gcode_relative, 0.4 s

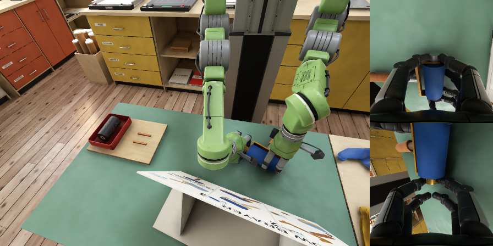R 457 -47 28, -62 37 -70, 62 -31 -72, 16, tips 18 -16 147, 18 17 146, -18 9 144, -18 -8 144. L 511 65 34, 0 0 -100, 85 -53 0, 15, tips 19 21 146, 18 -9 146, -18 -39 146, -18 36 146. Base. Camera 884 -123 603, -65 -20 -73, -21 97 -8

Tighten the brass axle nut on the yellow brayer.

T1 G91 G1 X0.2 Y-0.7 Z0.4 A-3.1 B-5.4 C0.2 S15.0
T1 M100 (thumb) 0.0 -8.0 2.3
T1 M100 (index) 0.0 9.2 2.6
T2 G91 G1 X0.0 Y0.0 Z0.0 A0.0 B0.0 C0.0 S0.3
